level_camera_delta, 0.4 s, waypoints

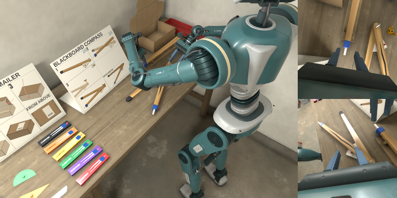R 149 873 1093, -58 68 -44, -60 1 80, 46. L -45 891 1133, 28 90 33, 77 -1 -64, 44. Base. Camera 976, 0 74 68, 100 0 0

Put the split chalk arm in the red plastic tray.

R472492484517455486500 L500500500 B500500500
